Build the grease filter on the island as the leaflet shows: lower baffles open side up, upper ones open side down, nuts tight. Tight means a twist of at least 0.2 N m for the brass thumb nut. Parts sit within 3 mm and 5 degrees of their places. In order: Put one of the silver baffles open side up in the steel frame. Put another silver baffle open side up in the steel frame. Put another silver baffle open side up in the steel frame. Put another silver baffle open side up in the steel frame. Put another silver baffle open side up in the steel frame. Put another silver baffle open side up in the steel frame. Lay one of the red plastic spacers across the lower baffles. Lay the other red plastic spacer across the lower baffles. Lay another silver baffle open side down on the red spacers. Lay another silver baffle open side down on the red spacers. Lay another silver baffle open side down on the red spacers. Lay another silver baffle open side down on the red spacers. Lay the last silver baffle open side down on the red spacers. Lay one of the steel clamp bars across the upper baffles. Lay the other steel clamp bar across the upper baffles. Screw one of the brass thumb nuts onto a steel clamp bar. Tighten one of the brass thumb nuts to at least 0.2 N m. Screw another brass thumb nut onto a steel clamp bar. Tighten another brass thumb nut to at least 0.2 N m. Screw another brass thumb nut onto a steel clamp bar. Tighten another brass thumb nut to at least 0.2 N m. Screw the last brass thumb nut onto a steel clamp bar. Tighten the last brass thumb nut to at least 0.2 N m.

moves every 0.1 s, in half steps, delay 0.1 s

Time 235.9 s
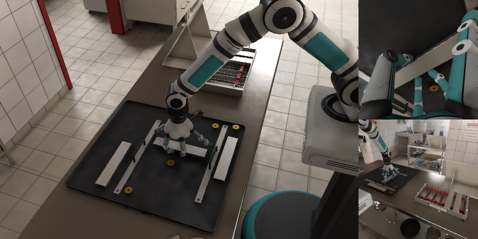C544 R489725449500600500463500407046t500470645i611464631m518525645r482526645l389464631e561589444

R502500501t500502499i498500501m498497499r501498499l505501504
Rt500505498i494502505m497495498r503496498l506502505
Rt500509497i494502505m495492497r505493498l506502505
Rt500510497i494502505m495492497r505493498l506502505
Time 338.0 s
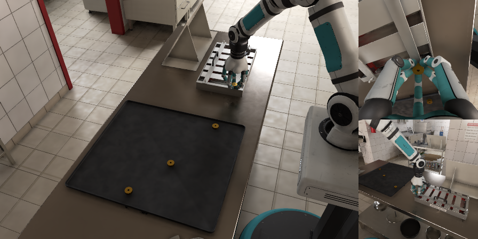C544 R552714529500600500475500403021t500481646i518494646m512515646r490515645l482494646e587582464

R501496498500608500500t500509495i486504492m491490492r507490493l514505492
R501496498500606500500
R501496498500606500500m491490493r507490494
R501496498500608500500
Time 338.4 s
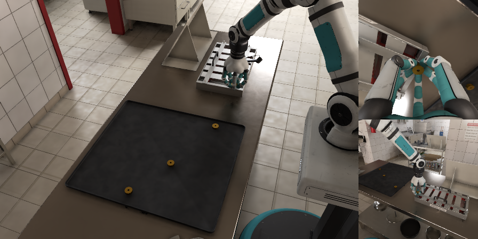C544 R552715529500600500413500450020t500482645i518494646m511514646r490514645l482494646e587582464

R501496498500608500500
R501496498500606500500
R502496496500606500500
R502496496500606500500
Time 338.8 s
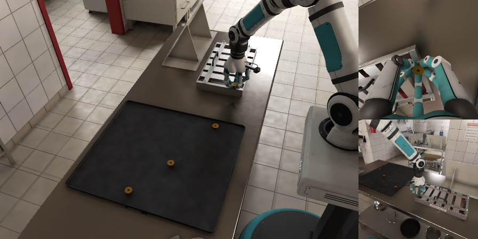C544 R552715529500600500404500527021t500482645i518494646m511514646r490515645l482494646e587582464

R501496498500608500500
R501496498500608500500
R501496498500606500500m490491493l514504492
R501496498500606500500
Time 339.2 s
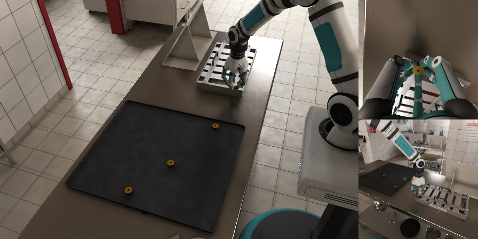C544 R552715529500600500452500588021t500482645i518495646m511515646r490515645l482494646e587582464

R501496498500608500500
R501496498500608500500
R501496498502606501500
R501496498502606501500
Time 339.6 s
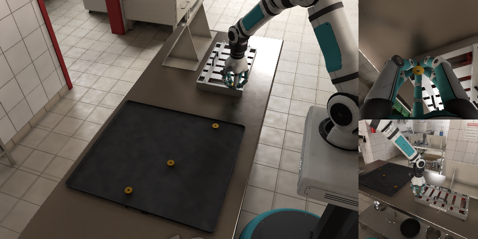C544 R552715529501600500520500598021t500482645i518495646m511515646r489514645l482494646e587582464

R501496498499606502500
R501496498499608502500i486502493r506489494
R501496498500608500500
R501496498500606500500
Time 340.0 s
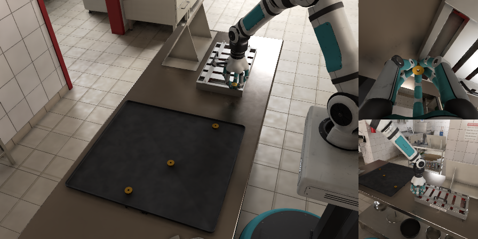C544 R552715529500600500589500546021t500482645i518495646m511515646r489514646l482494646e587582464

R501496498500606500500
R501496498500608500500
R501496498500608500500t500507496i488502494m492492494r506491494l513504493
R501496498500606500500t500503499i495501498m497496498r503496498l505502498
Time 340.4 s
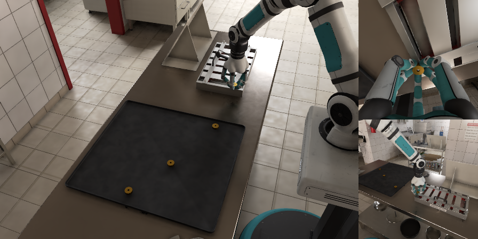C544 R552715529500600499595500469021t500482645i518495646m511515646r489514646l482494646e587582464

R501496498501604498500t500499500i501500500m500501500r499500500l499500500
R501496498503544499500r499500500
R501496498502458501500m500501500r499500500
R501496498500408500500t500499499i500499499r499500499l500499499
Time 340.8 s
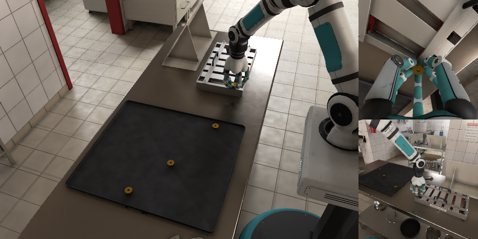C544 R552714529500600500583500444024t500480646i520495646m512517646r487515646l481494646e587582464

R501498498500394500500t500498500i501499500m501501500r500502500l498499500
R502500496500392500500t500498500m501501499r500502499
R504498497500394500500
R503498499500394500500i501500500
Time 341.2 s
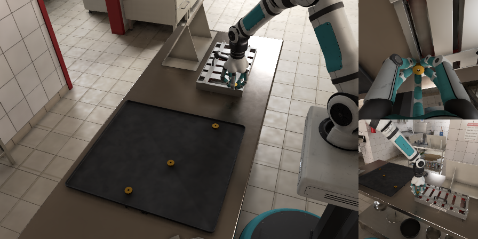C544 R552714529500600500598500520027t500478646i521494646m512518646r487517645l479493646e587582464

R501498498500394500500
R501498498500394500500i501499500m501501501r500501501
R501498498500394500500t500499501l499500500
R503498499500394500500i501499500m501501501
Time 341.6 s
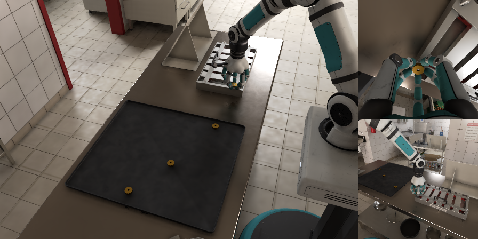C544 R552714529500600500563500578028t500478646i521493646m513518646r486518646l479493646e587582464

R501498498500392500500t500498500i501499500r500501500
R501498498500392500500t500499500m501501500l499500500
R501498498500394500500
R503498499500394500500i501500500
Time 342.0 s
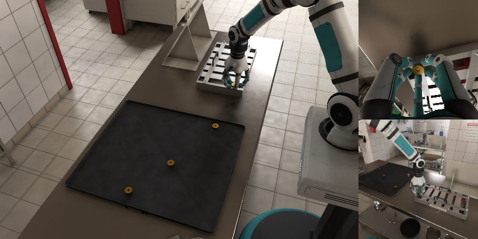C544 R552714529500600500479500598031t500476646i522492646m514519646r486519646l478493646e587582464

R503498499500394500500
R501498498500394500500
R501498498500394500500
R501498498500394500500
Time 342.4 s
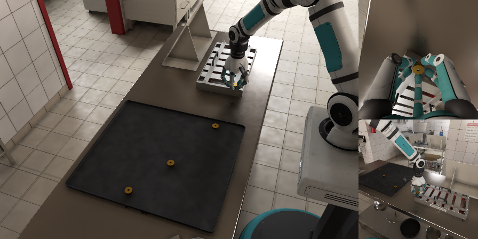C544 R552714529500600500415500553032t500476646i523493646m514519646r486519646l477493646e587582464

R501498498500394500500
R501498498500394500500
R501498498502392501500
R501498498502392501500
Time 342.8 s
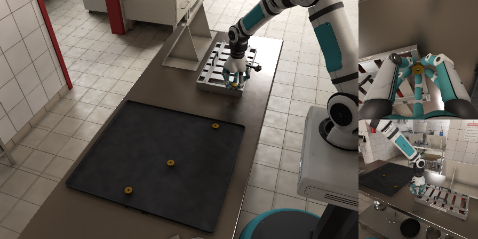C544 R552714529500600500401500487032t500476646i523493646m514520646r486519646l477493646e587582464

R503498499500394500500
R503498499500394500500
R501498498500394500500
R502498496502394501500
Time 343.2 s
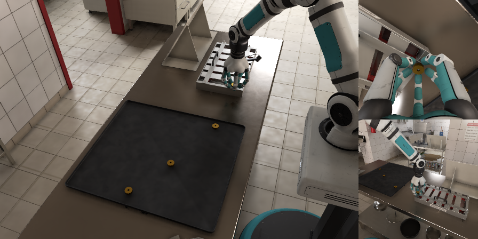C544 R552714529500600500440500420032t500476646i523493646m514520646r486519646l477493646e587582464

R501498498502394501500t500502500i498501500m499498500r501498500l502501500
R501498498500394500500t500504500i496501500m497496500r502497500l504501500
R501498498500410500500t500504500
R503498499500450500500t500504500i496501500m497496500r502497500l504501500
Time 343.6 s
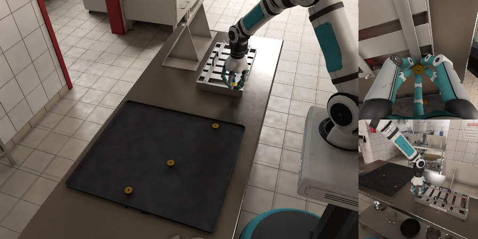C544 R552714529500600500520500402026t500480646i520493646m512517647r488517646l480493646e587582464

R503498499t500504500i501500500m497496500r502497500l504502500
Rt500501500i499500500m499499500r500499500l501500500
Rt500504497i493502496m496494496r504495496l506502496
R501500498500516500500t500507496i489504494m494491493r507491494l510503494
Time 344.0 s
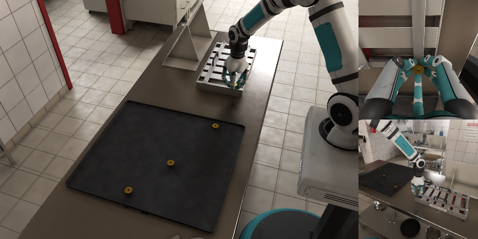C544 R552714529500600500527500404023t500481647i519494646m511516647r488516646l482494647e587582464

R501498498500556500500m494491494
R501496498500592500500i491504496
R501498498500606500500t500507496i490504495m493491494l510503495
R501498498500606500500t500509496i488505494m491490493r507490494l512503494
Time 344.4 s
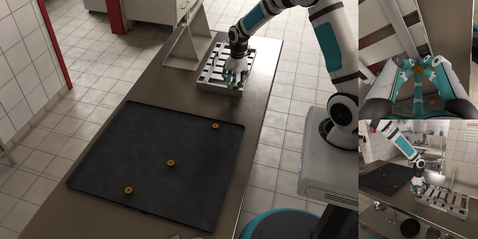C544 R552715529500600500470500405021t500482646i518493646m511514646r489515646l482495646e587582464

R501496498500606500500t500509495i487505493m491489492r508489493l513503493
R501496498500606500500
R501496498500608500500m491489492
R501496498500608500500
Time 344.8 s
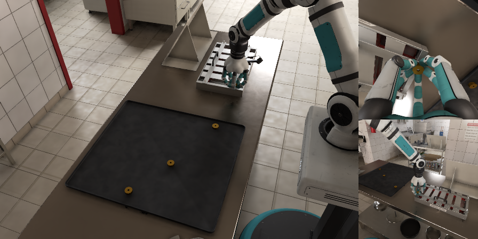C544 R552715529500600500411500454021t500482646i518493646m511514646r489515645l483495646e587582464

R501496498500606500500
R501496498500606500500
R501496498500606500500
R501496498500606500500
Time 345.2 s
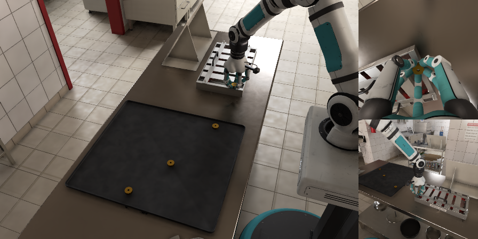C544 R552715529500600500402500522021t500482646i518493646m511514646r489515645l483495646e587582464

R501496498500608500500
R501496498500608500500i488506493m490490493l513502493
R501496498500606500500
R501496498500606500500
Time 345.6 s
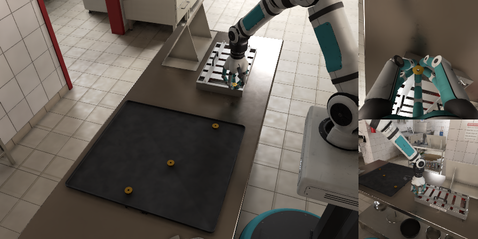C544 R552715529500600500456500590021t500482646i518494646m510515646r489515646l483494646e587582464

R501496498500606500500
R501496498500606500500
R501496498502608501500
R501496498502608501500
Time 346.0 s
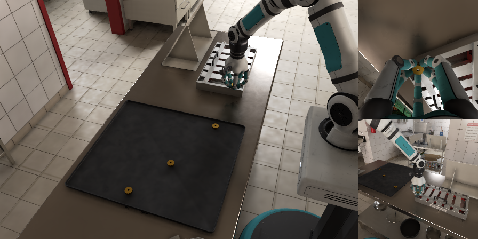C544 R552715529500600500533500594021t500482646i518494646m510515646r488514646l483494646e587582464

R501496498500606500500
R501496498500606500500
R501496498500606500500
R501496498500606500500i488505494r510490493
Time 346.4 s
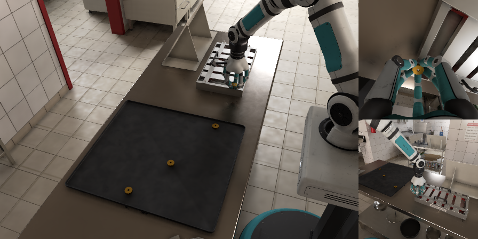C544 R552715529500600500590500543021t500482646i518494646m510515646r488515646l483494646e587582464

R501496498502608501500
R501496498502608501500
R501496498500606500500t500507497i491504496m493491495r507492495l510502495
R501496498500606500500t500502499i497501498m498497498r502497498l504501498
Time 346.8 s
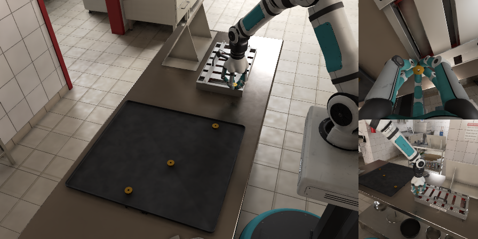C544 R552715529500600500594500465021t500482646i518494646m510515646r489515646l483494646e587582464

R501496498500596500500t500499500i500500499m500500499r499500500l499500500
R501496498500528500500i501500500m500501500
R501498498500446500500t500499500r499500500l499499500
R501498498500402500500i501500500m500501500r500501500
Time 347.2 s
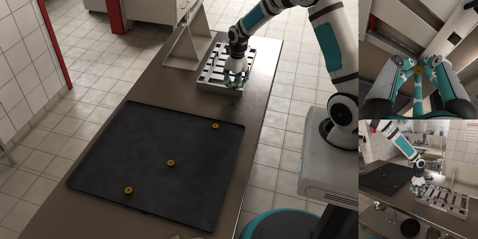C544 R552714529500600500580500439024t500480646i520494646m511517646r487516646l481494646e587582464

R504498497500394500500t500498500i502499500m501501500r500502500l498499500
R503498499500394500500t500498499i501499500m502501499r500502499
R501498498499392502500
R501498498499392502500t500499500i501500500r499501500l499500500
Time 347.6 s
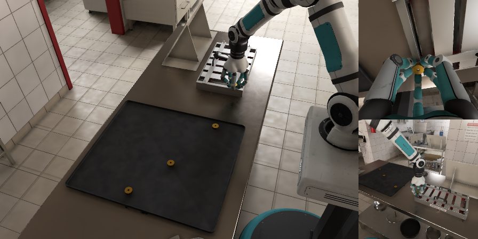C544 R552714529500600500597500524028t500478645i521493646m512518646r487518646l479493646e587582464

R503498499500394500500m501501500l499500500
R503498499502394501500t500499501m501501501r499501501l498500500
R501498498500394500500t500499501i501500501
R502498496500394500500
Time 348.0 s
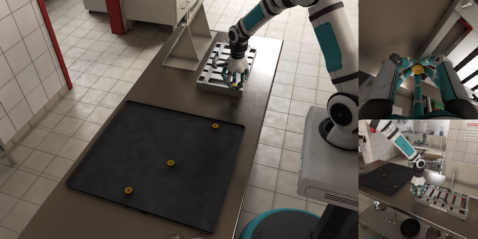C544 R552714529500600500551500586031t500477646i522493646m513519646r486518646l478493646e587582464

R501498498500394500500t500499500m501500500r500501500
R501498498500394500500i501500500l500500501
R501498498500394500500
R501498498500394500500
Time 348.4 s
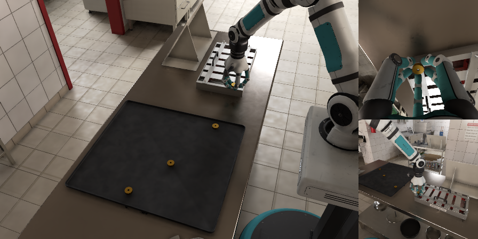C544 R552714529500600500475500597032t500476646i523493647m514519647r486519646l477493647e587582464

R503498499500392500500
R503498499500392500500
R501498498500394500500
R501498498500394500500
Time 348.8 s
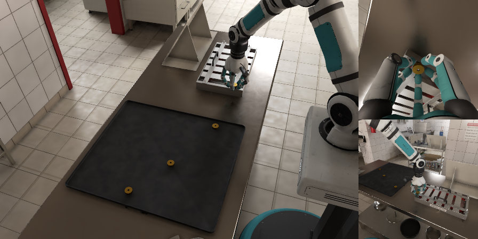C544 R552714529500600500419500558032t500476646i523493647m514519647r486519646l477493647e587582464

R501498498500394500500
R501498498500394500500
R501498498500394500500
R501498498502394501500
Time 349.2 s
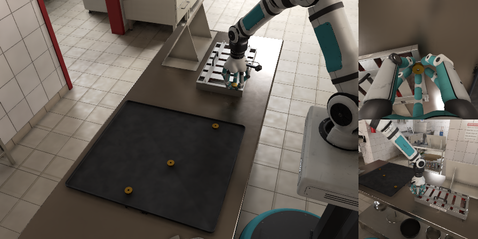C544 R552714529500600500404500473032t500476646i523493647m514519647r486519646l477493647e587582464

R501498498502394501500
R504498497500394500500
R503498499500392500500
R501498498500392500500i499500500l501500500
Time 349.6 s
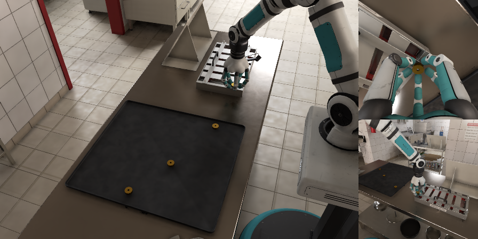C544 R552714529500600500452500412032t500476646i523493647m514519647r486519646l477493647e587582464

R501498498500394500500t500503500i496501500m498497500r502497500l504501500
R501498498500394500500t500504500i495501500m497496500l506501500
R501498498500418500500t500504500i495502500r503496500l506502500
R501498498502460501500t500504500i495502499m497496500r503496500
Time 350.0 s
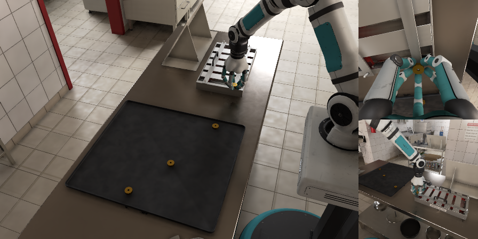C544 R552714529500600500522500403025t500479646i520494647m512516647r488517646l482494647e587582464

Rt500501500i499500499m497497500r503496500l501501499
Rt500503498i493501496m496495496r503496497l507503496
R503500499500500500500t500507496i488503493m494490493r506491494l513504493
Rt500511494i484505491m492487491r509488491l516506491
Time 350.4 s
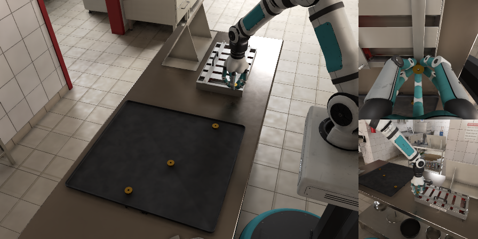C544 R552715529500600500527500404022t500480646i518494646m511515646r489515646l483494647e587582464

Rt500510495i485505492
R501496498500524500500
R501496498500566500500l515505491
R501498498500596500500r507488492
